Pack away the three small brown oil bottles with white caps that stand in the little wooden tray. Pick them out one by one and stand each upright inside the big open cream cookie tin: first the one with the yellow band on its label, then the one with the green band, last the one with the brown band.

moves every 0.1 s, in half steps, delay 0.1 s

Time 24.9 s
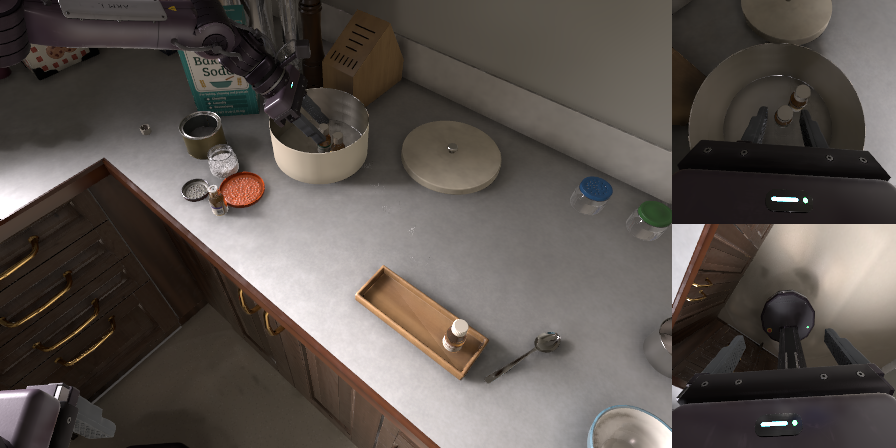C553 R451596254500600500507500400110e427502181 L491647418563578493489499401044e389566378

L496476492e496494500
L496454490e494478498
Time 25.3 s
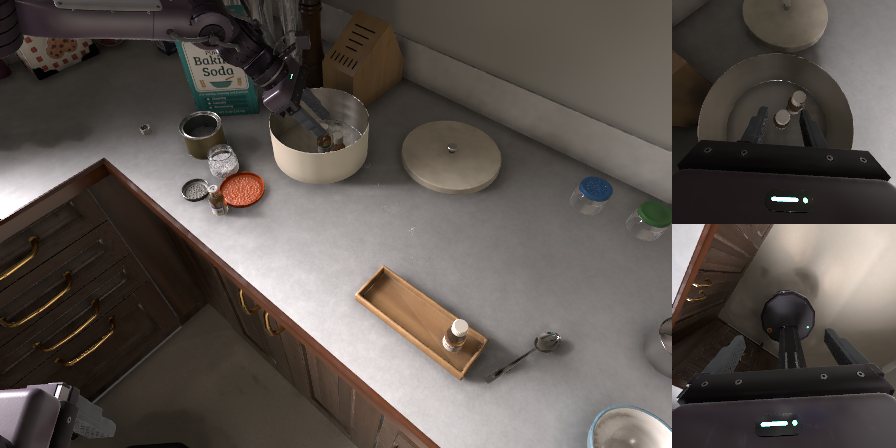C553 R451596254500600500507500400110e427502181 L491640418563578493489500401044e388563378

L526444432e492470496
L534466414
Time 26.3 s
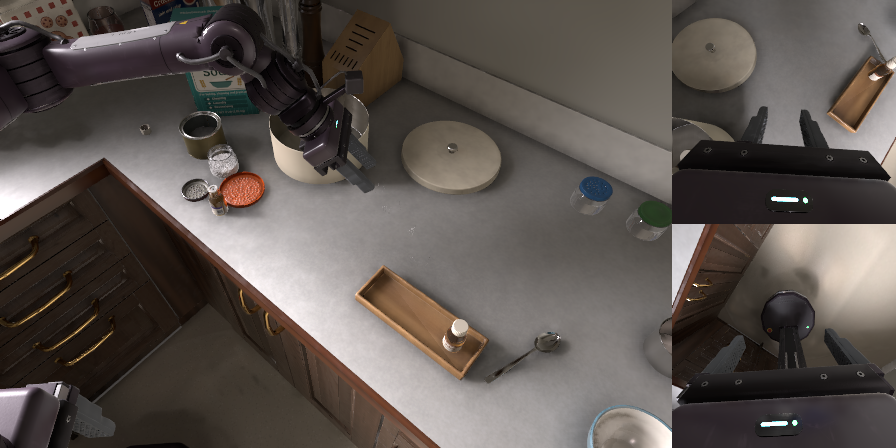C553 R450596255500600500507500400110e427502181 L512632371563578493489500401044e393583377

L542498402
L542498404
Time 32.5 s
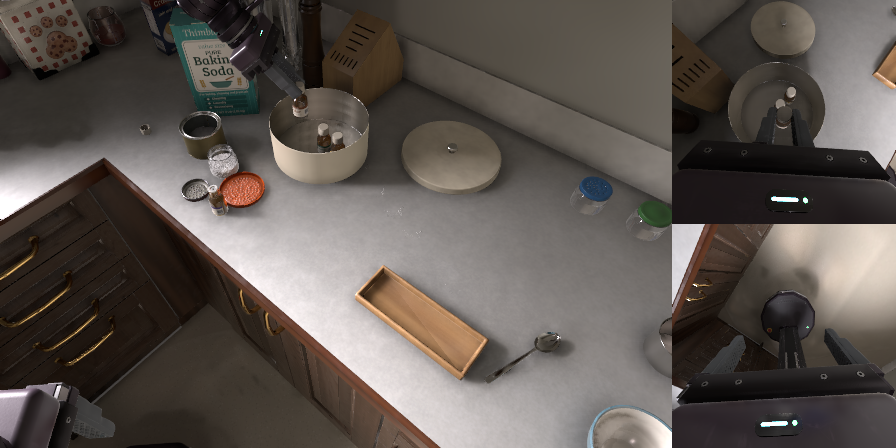C553 R450596254500600500507500400110e427502181 L480622419562578493489500401020e376552375

hold
L498498496
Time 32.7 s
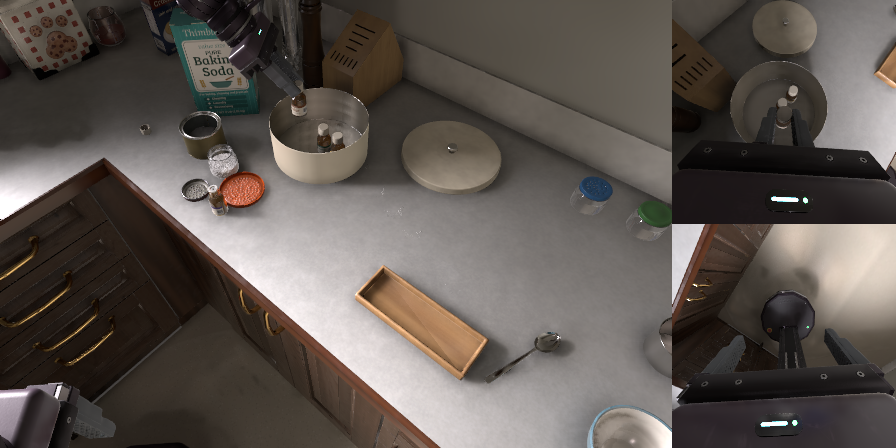C553 R450596254500600500507500400110e427502181 L479622419562578493489500401020e376552375

hold
L496502498
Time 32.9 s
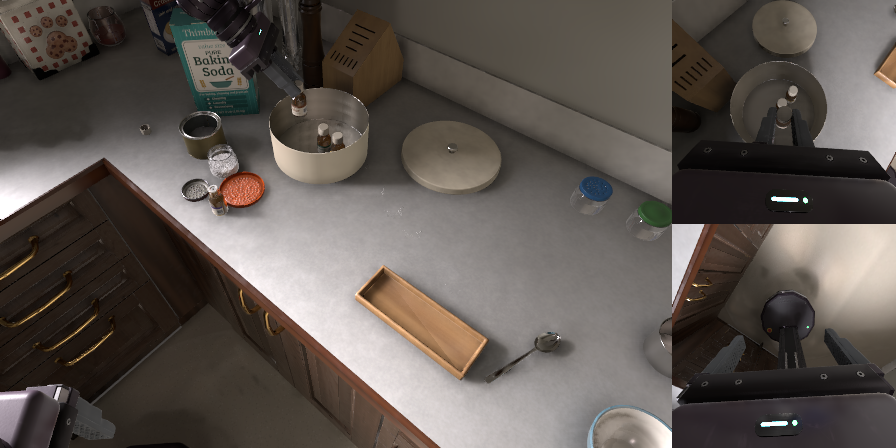C553 R450596254500600500507500400110e427502181 L479622419562578493489500401020e376552375

L498520496
L498542496
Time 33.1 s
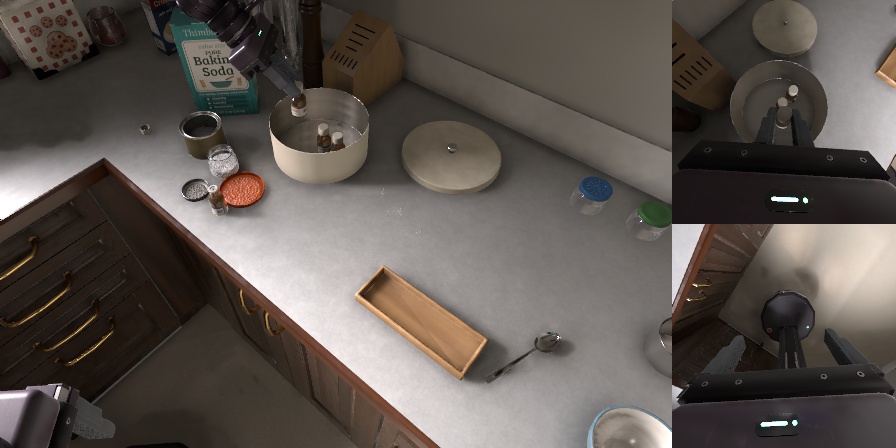C553 R450596254500600500507500400110e427502181 L479623419562578493489500401020e376552375

L498566496500500498500
L498578498
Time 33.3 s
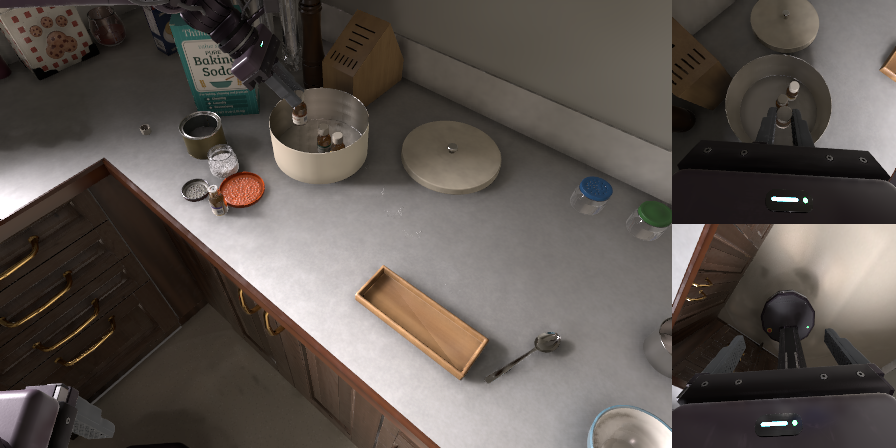C553 R450596254500600500507500400110e427502181 L479629419562578493489500401020e377554376

L498570498
L496556498
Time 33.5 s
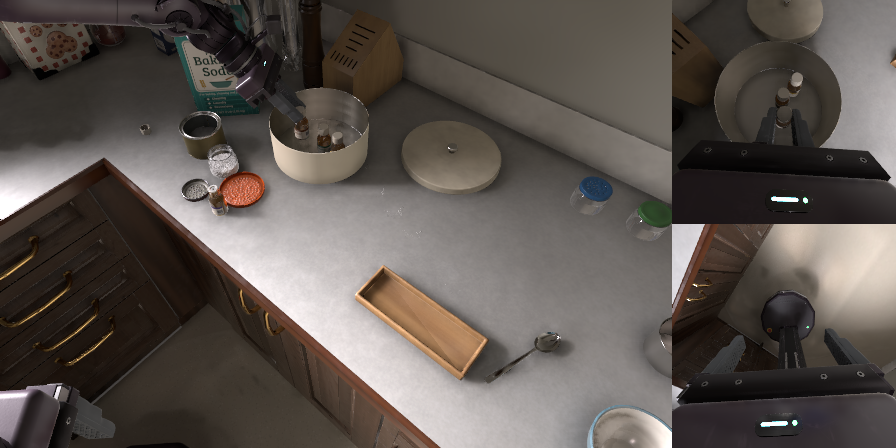C553 R450596254500600500507500400110e427502181 L480638419563578493489500401020e378557377

L496538496
L498520496
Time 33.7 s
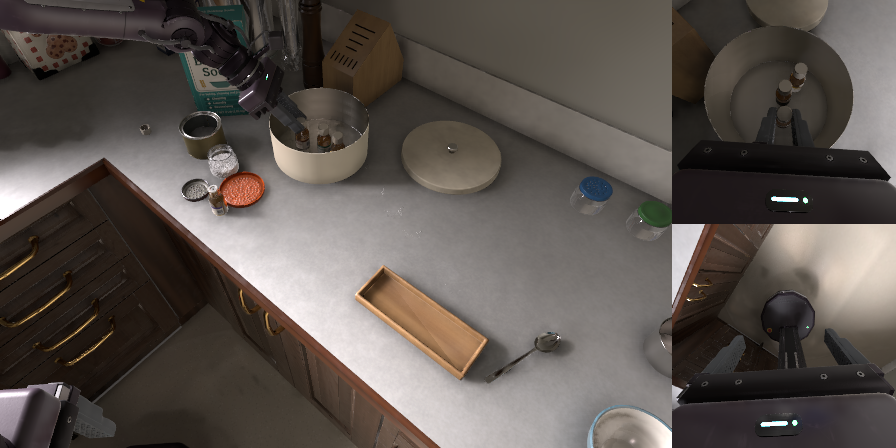C553 R451596255500600500507500400110e427502181 L479644419563578493489500401020e380559377

L498510496
L498504498500500500524
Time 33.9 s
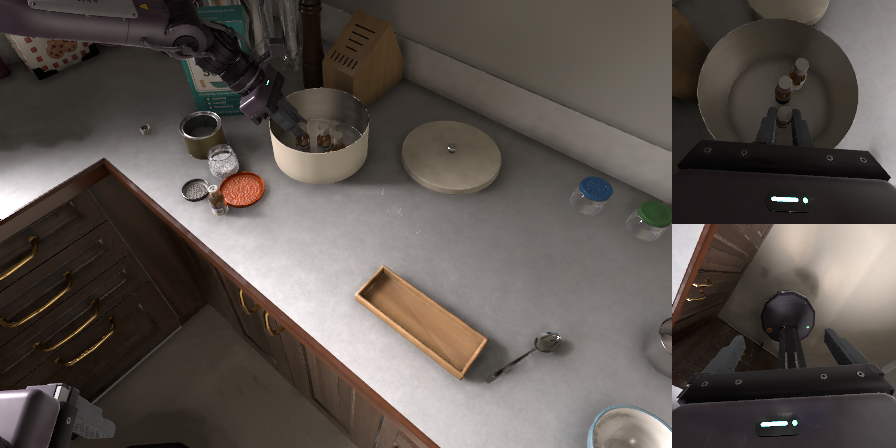C553 R450596254500600500507500400110e427502181 L479646419563577493489500401020e380560377

hold
hold
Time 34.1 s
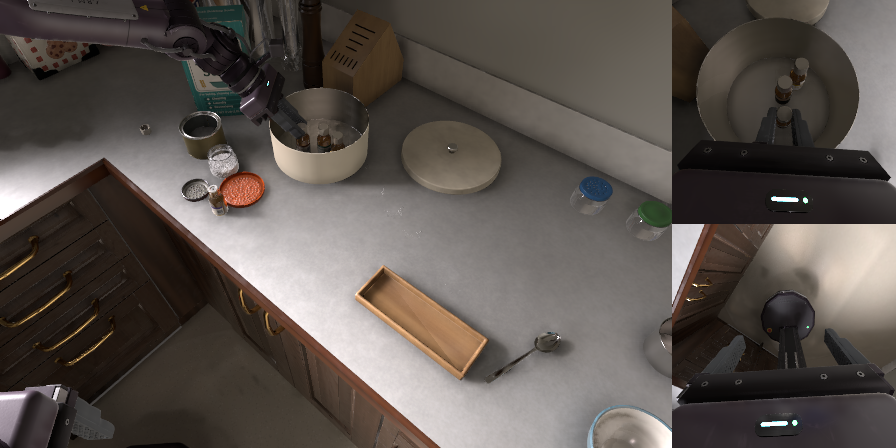C553 R450596254500600500507500400110e427502181 L480646419563577493489500401020e381561377

hold
hold
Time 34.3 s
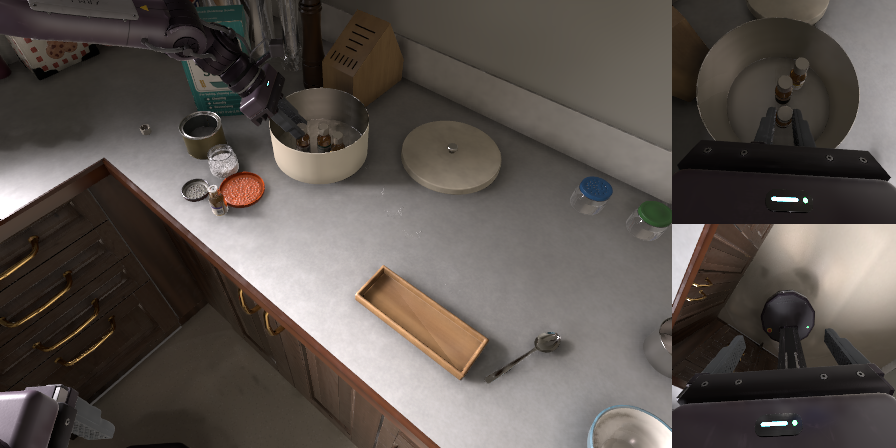C553 R450596254500600500507500400110e427502181 L479646419563577493489500401030e381561377

hold
hold
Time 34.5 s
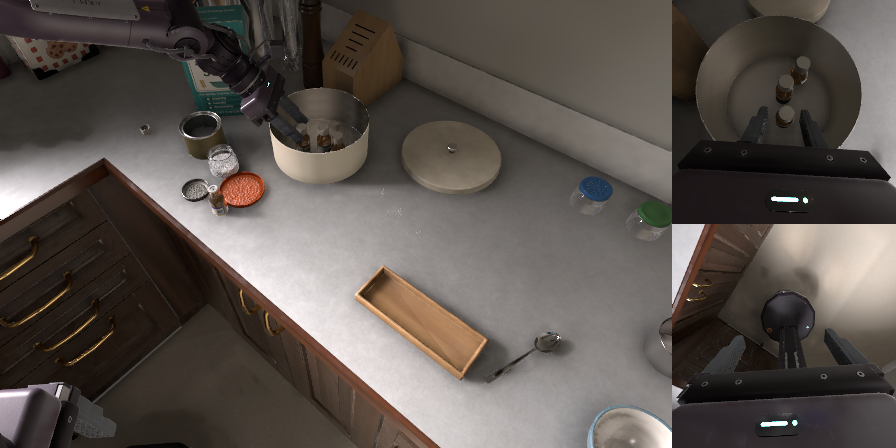C553 R451596255500600500507500400110e427502181 L480647419563578493489499401044e381561378

hold
hold
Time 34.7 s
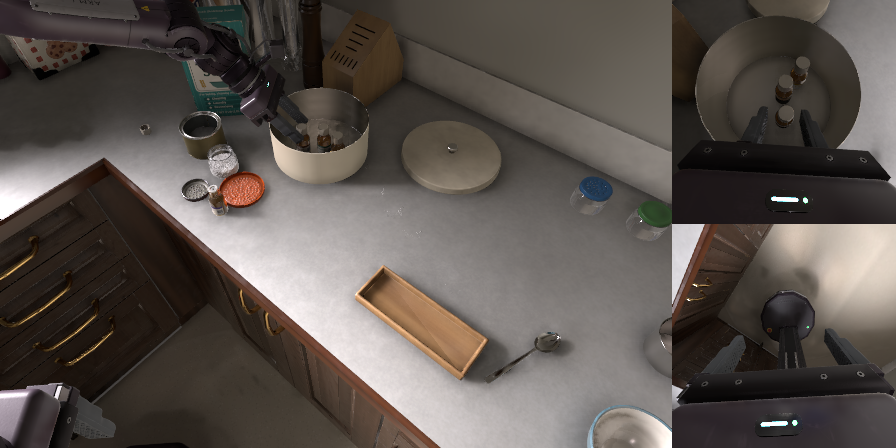C553 R450596254500600500507500400110e427502181 L480647419563578493489500401044e381561377

hold
hold
hold
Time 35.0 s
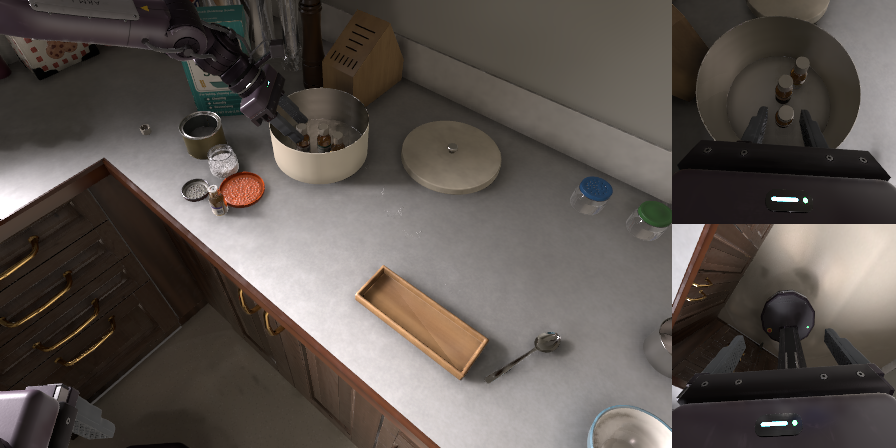C553 R450596254500600500507500400110e427502181 L480646419563578493489500401044e381561377

L496472496
L496444496500500500517
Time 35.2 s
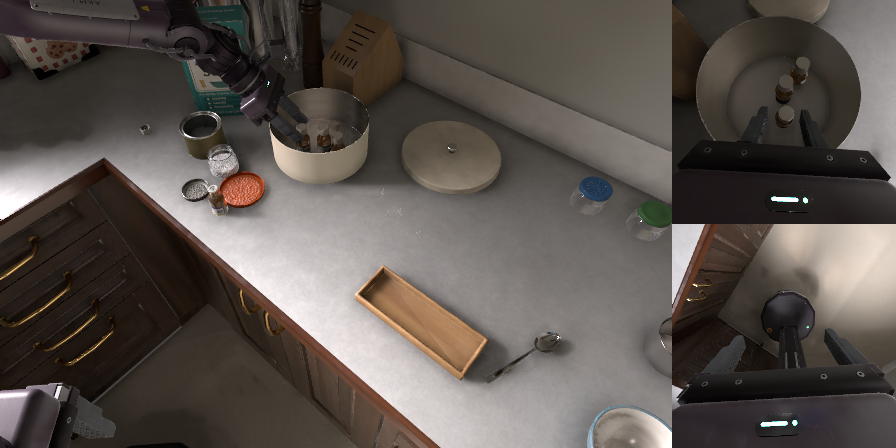C553 R450596254500600500507500400110e427502181 L480647419563578493489500401044e381561377

L494418494
L490410486500500500540
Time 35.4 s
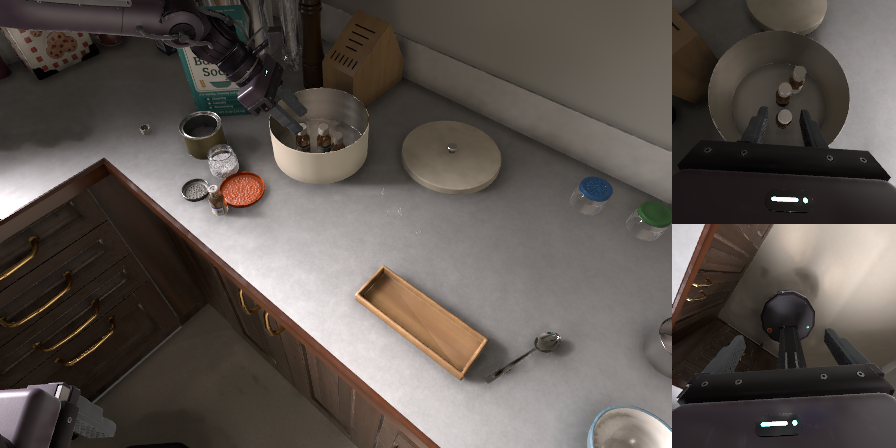C553 R450596254500600500507500400110e427502181 L479639419563578493489499401044e379558377

L478412472500500500540
L466424456500500500540
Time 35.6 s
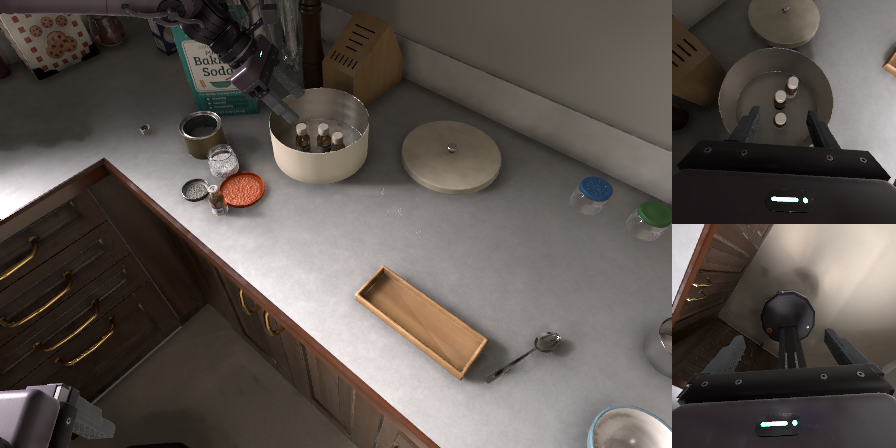C553 R450596254500600500507500400110e427502181 L478629417563578493489500401071e376554376

L456436442500500500532
L452448436
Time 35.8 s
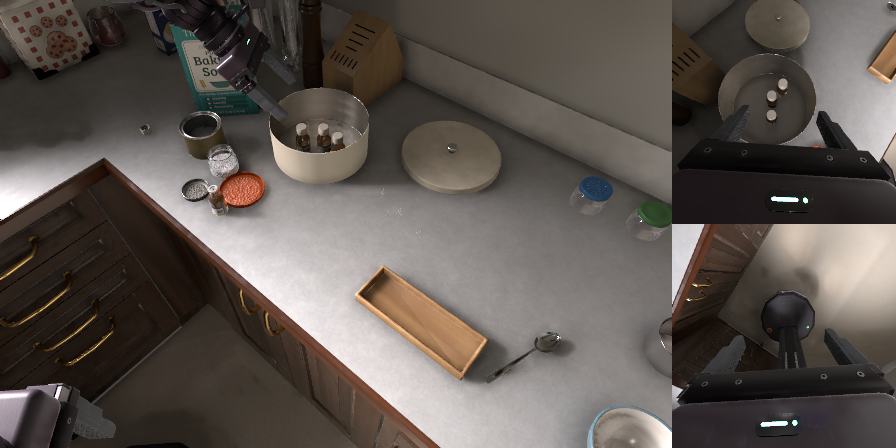C553 R450596254500600500507500400110e427502181 L474621412563578493490500401100e370548373

L458458444
L468470458
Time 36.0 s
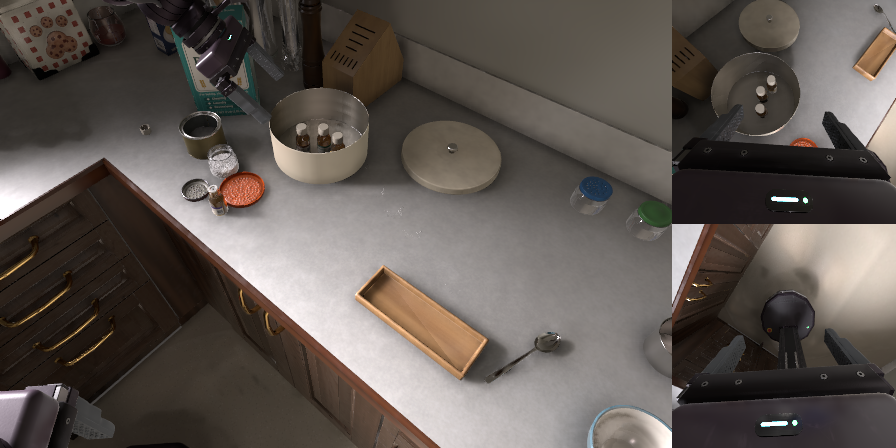C553 R450596254500600500507500400110e427502181 L469615405563578494490500401110e363543369

L482484476
hold
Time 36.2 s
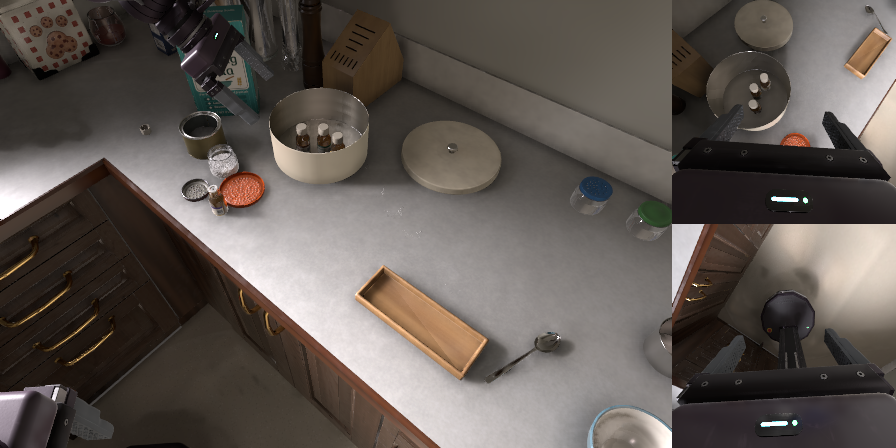C553 R450596254500600500507500400110e427502181 L466613401563578493490500401110e358541366

hold
hold
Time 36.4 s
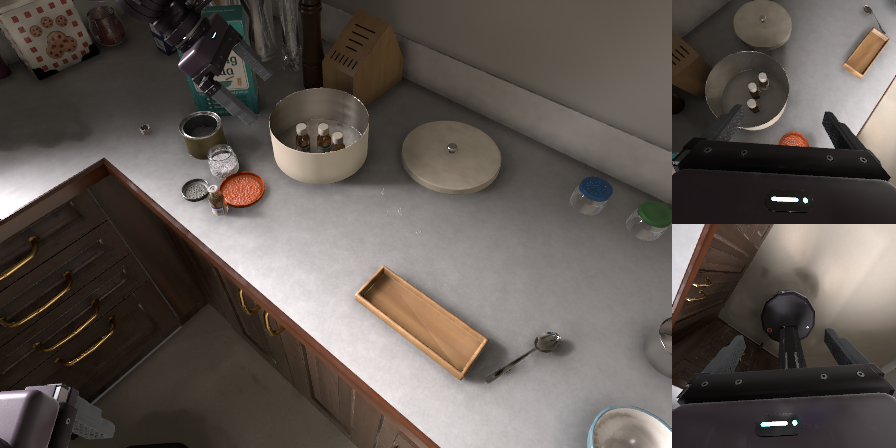C553 R450596254500600500507500400110e427502181 L466613401563578493490500401110e358541366

hold
hold
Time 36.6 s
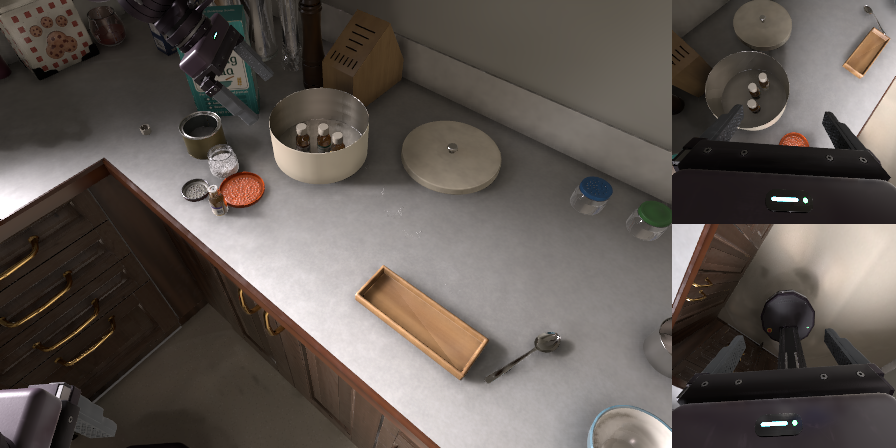C553 R451596255500600500507500400110e427502181 L466613401562578493489500401110e358541366

L496496496
L496496498
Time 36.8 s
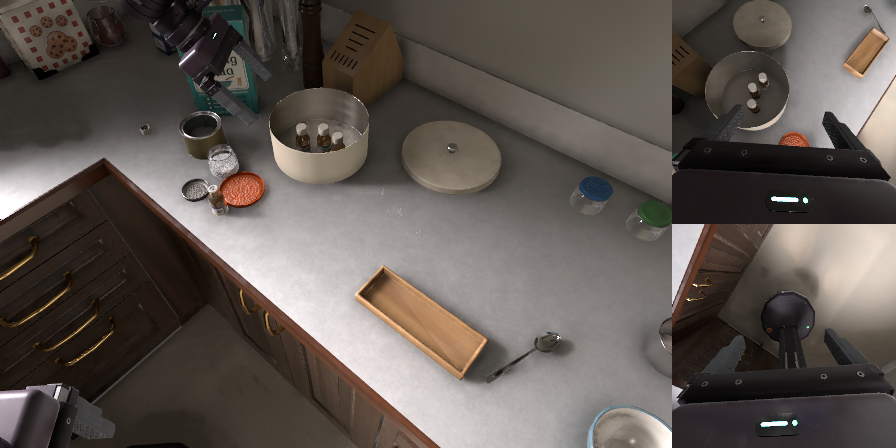C553 R450596254500600500507500400110e427502181 L466613401563578493489500401110e358541366

L498496498
hold
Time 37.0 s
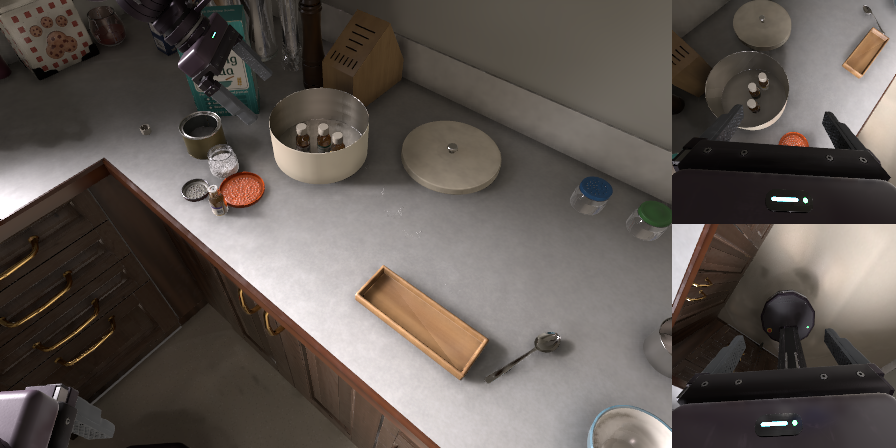C553 R450596254500600500507500400110e427502181 L466613401563578493489500401110e358540366

hold
hold
